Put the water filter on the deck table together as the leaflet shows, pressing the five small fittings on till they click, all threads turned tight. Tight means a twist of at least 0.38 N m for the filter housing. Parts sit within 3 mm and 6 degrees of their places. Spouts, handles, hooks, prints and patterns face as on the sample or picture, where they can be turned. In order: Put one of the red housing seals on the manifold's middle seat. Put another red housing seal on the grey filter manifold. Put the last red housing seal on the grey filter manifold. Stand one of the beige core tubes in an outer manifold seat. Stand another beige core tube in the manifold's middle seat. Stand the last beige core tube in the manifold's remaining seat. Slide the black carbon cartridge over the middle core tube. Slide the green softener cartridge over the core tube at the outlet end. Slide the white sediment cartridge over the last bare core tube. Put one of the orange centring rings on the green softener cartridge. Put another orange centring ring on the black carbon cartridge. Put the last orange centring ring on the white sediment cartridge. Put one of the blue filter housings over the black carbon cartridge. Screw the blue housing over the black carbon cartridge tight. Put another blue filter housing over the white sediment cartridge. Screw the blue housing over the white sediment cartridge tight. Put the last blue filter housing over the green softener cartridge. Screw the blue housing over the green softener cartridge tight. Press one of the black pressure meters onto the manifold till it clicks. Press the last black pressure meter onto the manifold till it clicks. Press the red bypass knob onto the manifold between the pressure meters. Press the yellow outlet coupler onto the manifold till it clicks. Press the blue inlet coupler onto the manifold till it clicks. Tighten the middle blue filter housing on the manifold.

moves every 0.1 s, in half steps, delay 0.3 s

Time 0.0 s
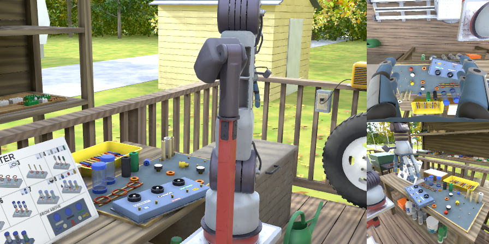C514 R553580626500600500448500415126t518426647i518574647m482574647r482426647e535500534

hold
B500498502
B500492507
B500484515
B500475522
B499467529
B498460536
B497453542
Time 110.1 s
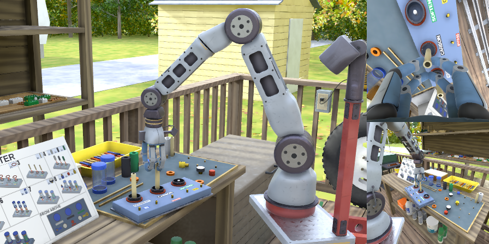C514 R474633618498600501546502411009t518488646i518512645m482505645r482496646e546509599

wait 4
R502496499
R502490499
R500484500
R498484501
R500492500
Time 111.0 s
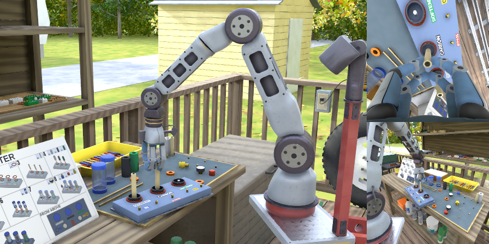C514 R475633617498600501546502411009t518488646i518512645m482505645r482496646e547509599

hold
hold
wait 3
R500504500502500501500
R500506500
R501510498501500502500
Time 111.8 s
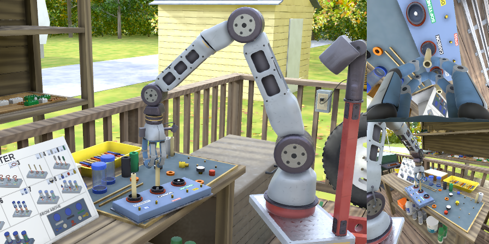C514 R475630617498600501546502411009t518488646i518512645m482505645r482496646e548509599

R500510500
R500512500502500501500
R500512500
R500512500
R500512500
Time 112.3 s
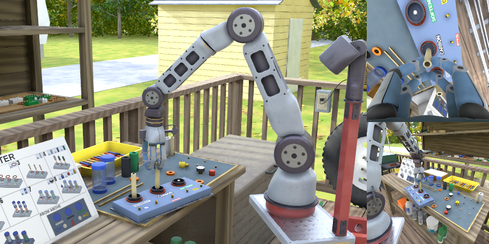C514 R475632617497600502546503411009t518488646i518512645m482505645r482496646e548509598

Rt501523488i500469483
R500500500
hold
hold
hold
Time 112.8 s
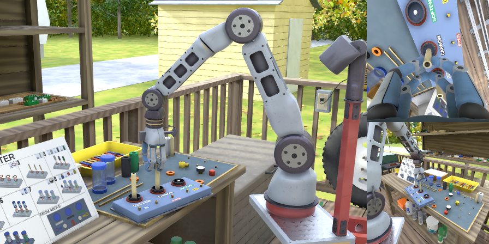C514 R475633617497600503546504411009t518488646i518512645m482505645r482496646e547509598

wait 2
R500504500t500526485i501464478m500466476r500535475
R500508500t500527484i501463476m500464474r500536473
R500512500
R500514500i501462476
R500518500i501463477
R501520498i501463477
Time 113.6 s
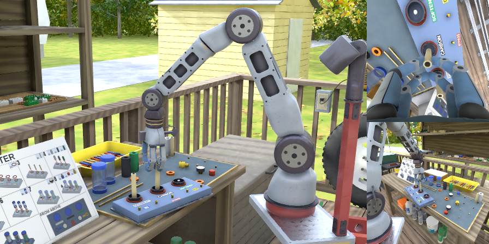C514 R475633617497600503546504411008t519488646i518512645m482505645r482496645e547509599

R502522499
R502524501
R502524501
R501498498
hold
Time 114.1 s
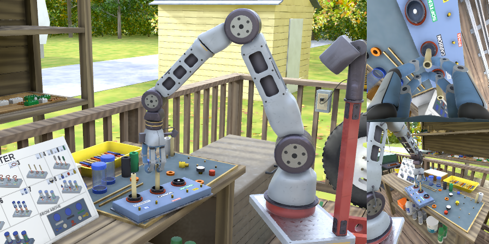C514 R475635617497600503546504411008t519488645i518512645m482505645r482496645e546510599

R500502500
hold
hold
hold
R502504501t500531481i500458470m500460468r500540467
R502508501t500532480i500456468m500459466r500541465
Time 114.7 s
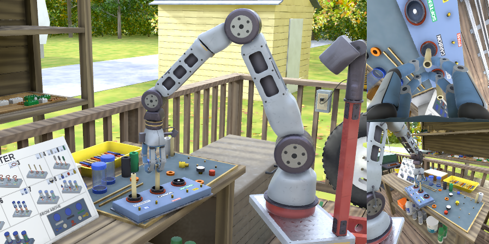C514 R474634617497600503546504411008t519488645i518512645m482505645r482496645e546510599

R502512501
R500516500
R500520500m500459466
R502524501i500457470
R502526499
R502530499
R502532499
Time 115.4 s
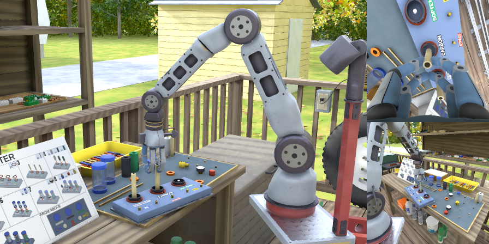C514 R474635617497600503546504411008t519488645i518512644m482505645r482496645e545510599

R502532499
R502530499
hold
hold
R502514499t500517492i500475489m500476486r500524486
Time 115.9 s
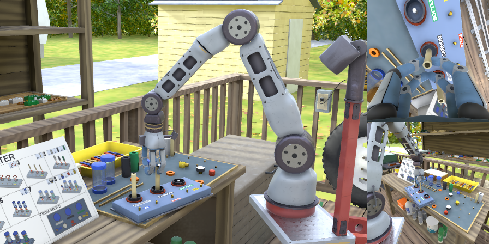C514 R474637617497600503546504411008t519488645i518512644m482505645r482496645e544510599

R502506499t500501500i500499500m500499500r500501500
R502506501t500499500i500500501m500501500r500499500
hold
Rt500500499i500500499m500500499r500500499
Rt500500499i500500499m500500499r500500499
